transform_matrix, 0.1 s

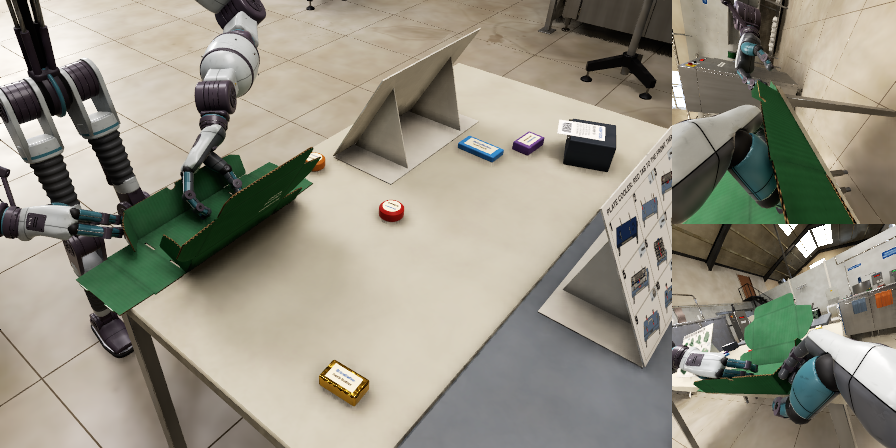R 506 -171 852, 12 84 -52, 95 5 31, 33, tips 21 31 153, 29 83 154, 5 85 154. L 592 56 824, 70 -4 -71, 2 100 -4, 82, tips 21 -6 153, 30 -109 155, 6 -109 155. Base. Camera 1503 -543 1618, -52 57 -63, 74 67 0
right matrix: -0.290 0.949 0.125 0.506 0.536 0.053 0.843 -0.171 0.793 0.311 -0.524 0.852; gripper: 0.033; thumb: 0.021 0.031 0.153; index: 0.029 0.083 0.154; middle: 0.005 0.085 0.154
left matrix: -0.715 0.016 0.699 0.592 -0.016 0.999 -0.039 0.056 -0.699 -0.039 -0.714 0.824; gripper: 0.082; thumb: 0.021 -0.006 0.153; index: 0.030 -0.109 0.155; middle: 0.006 -0.109 0.155
base: 0.000 0.000 0.000

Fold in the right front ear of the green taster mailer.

right matrix: -0.330 0.934 0.140 0.517 0.510 0.051 0.858 -0.139 0.794 0.355 -0.493 0.853; gripper: 0.031; thumb: 0.021 0.033 0.153; index: 0.029 0.083 0.155; middle: 0.005 0.082 0.154
left matrix: -0.725 0.015 0.689 0.591 0.010 1.000 -0.011 0.058 -0.689 -0.001 -0.725 0.812; gripper: 0.083; thumb: 0.022 -0.007 0.153; index: 0.035 -0.110 0.155
